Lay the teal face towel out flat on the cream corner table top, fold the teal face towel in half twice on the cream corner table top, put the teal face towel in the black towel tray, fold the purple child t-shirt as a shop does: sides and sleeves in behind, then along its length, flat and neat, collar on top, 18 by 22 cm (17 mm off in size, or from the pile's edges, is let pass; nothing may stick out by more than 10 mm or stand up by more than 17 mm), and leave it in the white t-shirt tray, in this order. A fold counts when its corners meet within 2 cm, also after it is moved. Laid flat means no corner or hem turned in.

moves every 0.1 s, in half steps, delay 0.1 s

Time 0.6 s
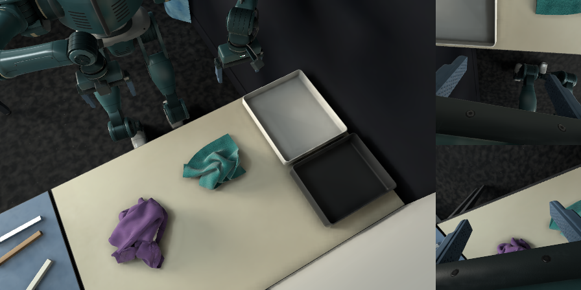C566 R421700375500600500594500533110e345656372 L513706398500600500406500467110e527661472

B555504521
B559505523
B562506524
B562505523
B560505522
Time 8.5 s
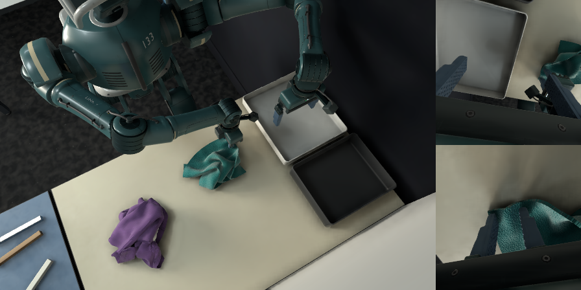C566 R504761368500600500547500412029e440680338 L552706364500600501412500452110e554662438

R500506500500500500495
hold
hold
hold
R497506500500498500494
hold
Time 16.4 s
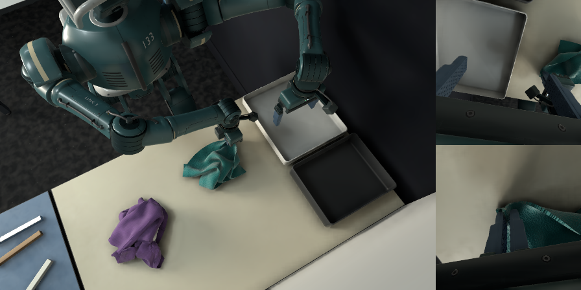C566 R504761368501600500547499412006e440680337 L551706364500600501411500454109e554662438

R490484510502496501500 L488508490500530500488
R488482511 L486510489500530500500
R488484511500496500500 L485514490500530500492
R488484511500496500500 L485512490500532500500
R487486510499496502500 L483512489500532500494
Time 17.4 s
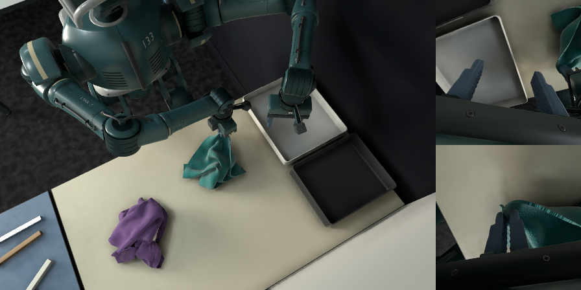C566 R497754373499600500554500416006e438675334 L543713358500600501400500509068e554663432

R485496506500492500500 L479516488498532499495
R485496503500494500500 L478518489498530499500
R485496503500494500500 L478518489500530500495
R482496503500492500500 L477520487500532500500
R482496503500492500500 L477522487500532500496
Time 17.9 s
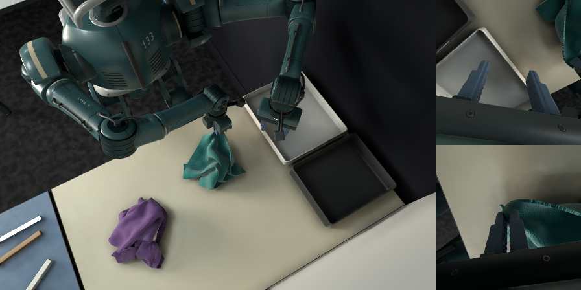C566 R493753375500600500559500419006e436674332 L537717355500600500408500538052e554663428

R482496500502492501500 L476522488500530500500
R480498502502490501500 L475522487500530500495
R479498501500490500500 L475524487500532500500e497500479
R480498499500492500500 L475526487500532500497
R478498498500492500500 L473524486500530500500
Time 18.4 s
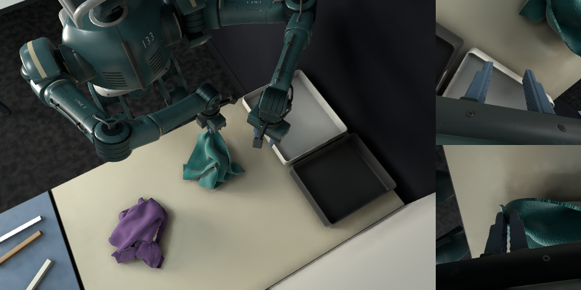C566 R488752375499600500566501424006e433672329 L530724351500600500424500565043e553665423

R477498499500490500500 L473526486500530500497
R477498497500488500500 L472526484500532500500
R477500497500490500500 L473526486500530500500
R481500498500492500500 L479520488500524500500
R487500497500494500500 L484514492500518500500
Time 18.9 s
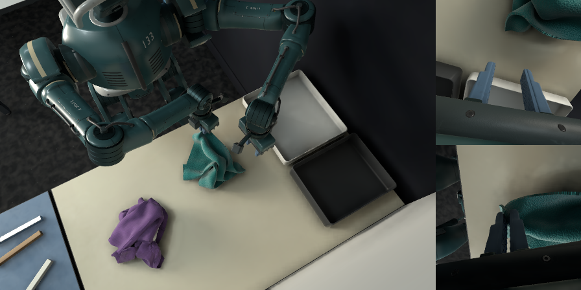C566 R482751375500600500572500430006e430671326 L523730347500600500444500583037e552667416

R493500499 L491508495
hold
hold
hold
hold
L495512496500496500500
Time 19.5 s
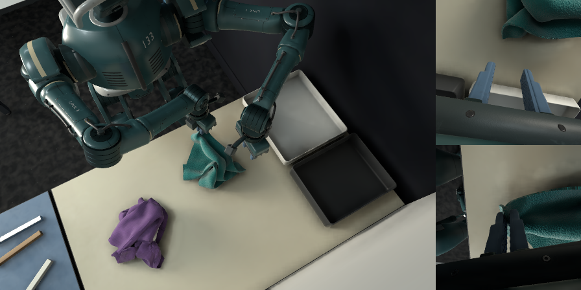C566 R480751374500600500574500433006e429670325 L521733346500600500453500588037e552668413

L490526490499492502500
L484542484499486502500e492508475
L481554482500482500500
L483560483500484500500
L487562487498486499500
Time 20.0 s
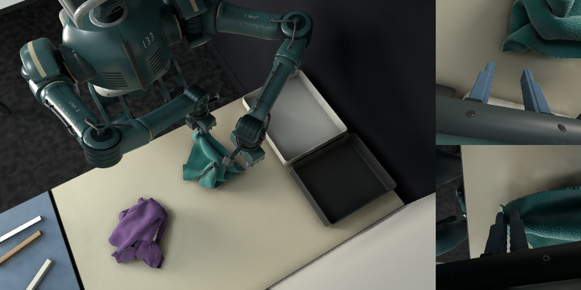C566 R480751374500600500574500433006e429671325 L517744342500600500443500582037e550670408

L490564490498488499500
L494562492499490502500
L495552496
L498536499500498500500
L498518499500498500500
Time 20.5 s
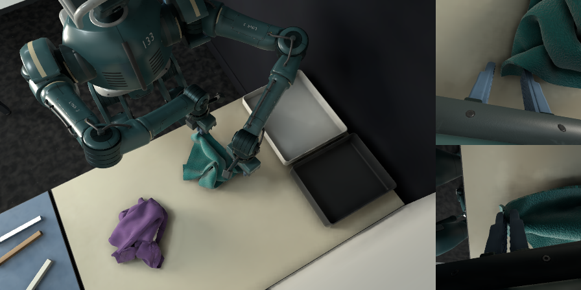C566 R480751374500600500574500433006e429670325 L515759340500600500436500577037e548678403

hold
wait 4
L500502500
L500504500
L500506500
hold
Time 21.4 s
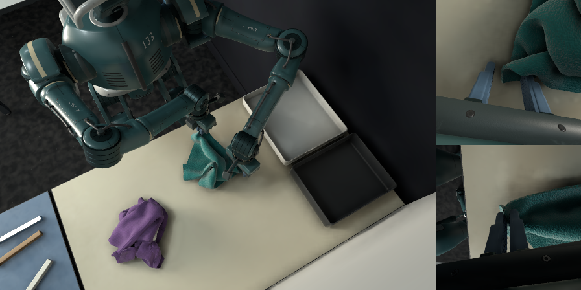C566 R480751374500600500574500433006e429670325 L515761340500600500436500577037e548680403

hold
L500504500
hold
L500502500500500500494
L500504500
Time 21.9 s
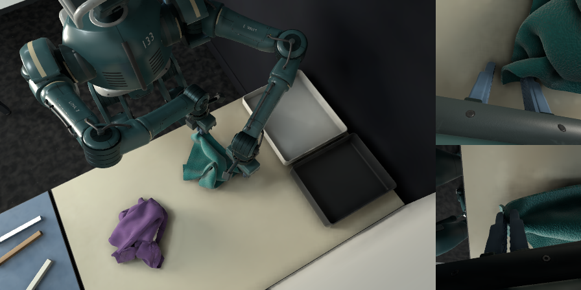C566 R480751374500600500574500433006e429670325 L515762340500600500436500577037e548680403

hold
hold
L500502500500500500492
L500502500500500500495
L503504500
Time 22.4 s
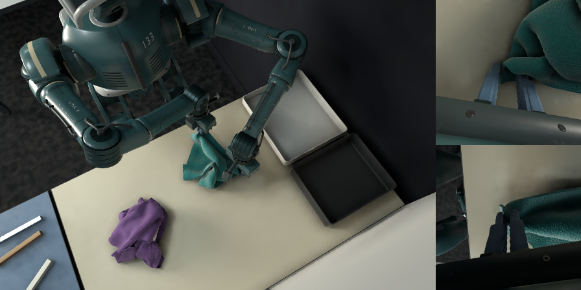C566 R480751374500600500574500433006e429670325 L515762340499600500436500577024e548680403

hold
L500504500498500499492
hold
hold
hold
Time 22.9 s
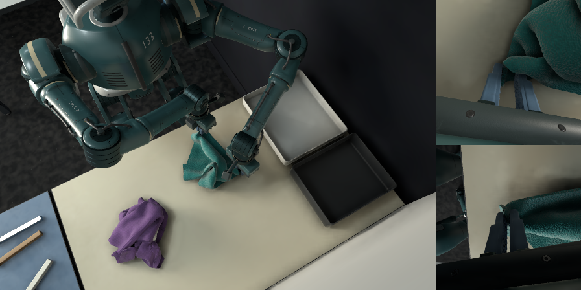C566 R480751374500600500574500433006e429670325 L515762340500600499436500577019e548680403

L502504501501500498496
hold
hold
hold
L503504500500500500495
hold
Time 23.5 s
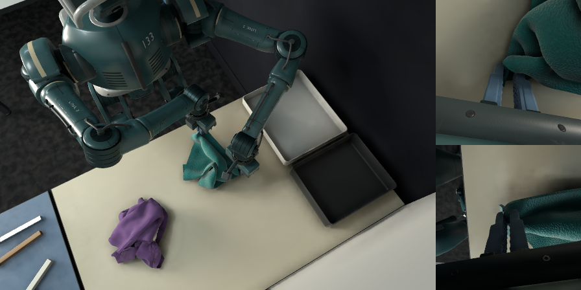C566 R480751374500600500574500433006e429670325 L515762340500600500436500577015e548680402

hold
hold
L500504500500498500496
hold
L500504500500500500500
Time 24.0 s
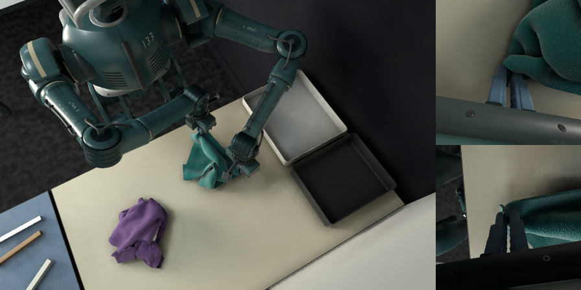C566 R480751374500600500574500433006e429670325 L515762340500600500435500576007e548680402

hold
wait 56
R495488491500492500500 L505490504
R489474478500484500500 L509474505500502500500
R484458463499478502500 L513456506498504499495
R480446455497472500500 L516442506497504497500
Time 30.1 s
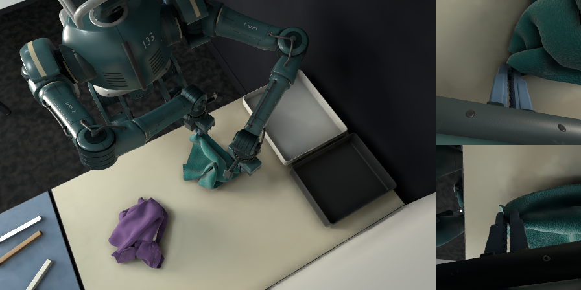C566 R478747371500600500579500439006e427669323 L516758341500600499437500577005e549679404

R478442451498468499500 L519438505
R481444451498468499500 L519436502498504499500
R486444447497470500500 L518436500498506499500e505468519
R488442446497470500500 L518436500497504497500e503466518
R492444447497470500500 L514438499497504497500
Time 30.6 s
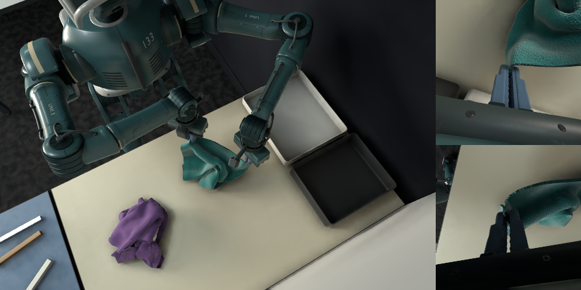C566 R473731357501600498593498464006e414661317 L521741341501600497440503580003e551672410

R496444445497470500500 L511436496497504497500
R500444443497470500500 L511438493498504499500
R505446444497470500500 L510438490498506499500
R506448443494472501500 L510438488497506497500
R507446441494472501500 L510438485497504497500
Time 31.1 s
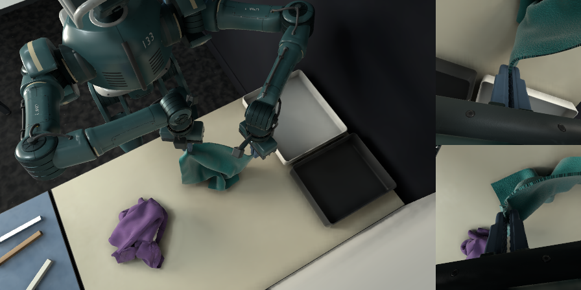C566 R473716342502600496600497492006e404656313 L524723340503600494443506582003e551665413

R509448442496474499500 L511440483497504497500e493472496
R510450441496474499500 L512442482497504497500e491470495
R511452439494474501500 L511442480497506497500
R514452439494476501500 L512444479495506496500
R517454439494476501500 L512446479495504496500
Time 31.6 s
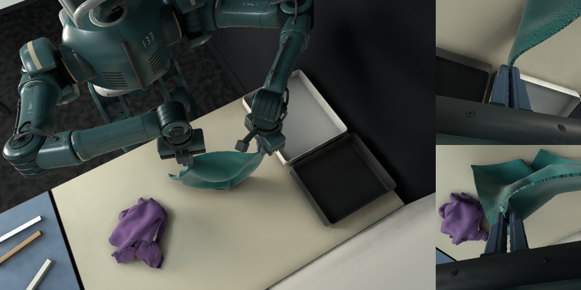C566 R476702325504600492598498517006e400652313 L528706335505599491447510584003e549658411

R518454437493476499500 L513444477495504496500
R521456437493478499500 L515446476497506497500
R524456437493478499500 L516446474497506497500
R525458438493480499500 L516450474495504496500
R526460441493480499500 L514450473495504496500e483476483
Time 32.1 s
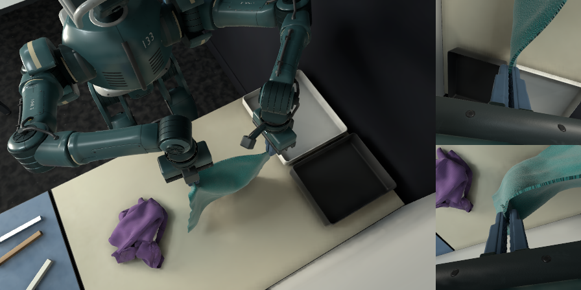C566 R481689308506599488592499538006e403650316 L532691328507599487451514586003e545653407

R521468453494484501500 L511460478497504497500e483478486
R517478464494490501500 L507474485497504497500
R510490482 L505486491
R504498495
L500500500
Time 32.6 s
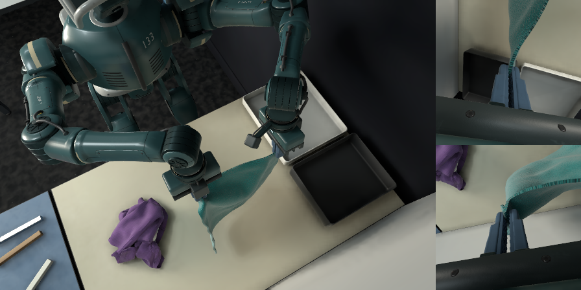C566 R486683298507599485588501547006e410648319 L534683324508598485454518587003e542649404

hold
hold
hold
hold
hold
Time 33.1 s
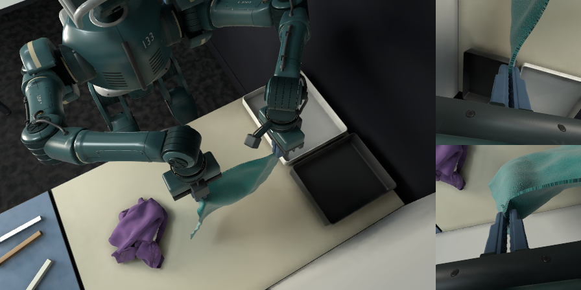C566 R486683298508598484588501547006e410648319 L534683324508598484454518587003e542649404

hold
hold
hold
hold
hold
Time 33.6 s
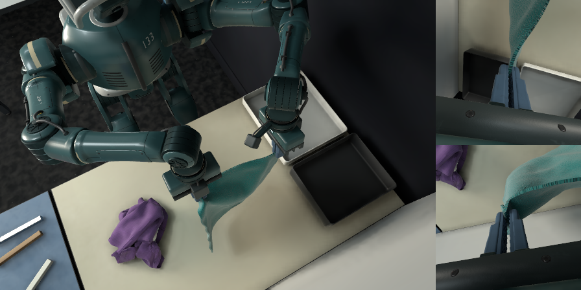C566 R486683298508598484588501547006e410648319 L534684324508598485454518587003e542649404

hold
hold
hold
R500500500500498500500
hold
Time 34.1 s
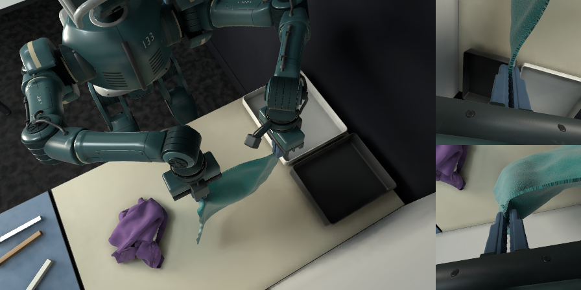C566 R486683298508598484588501547006e410648319 L534684324508598485454518587003e542649404

hold
hold
hold
hold
hold
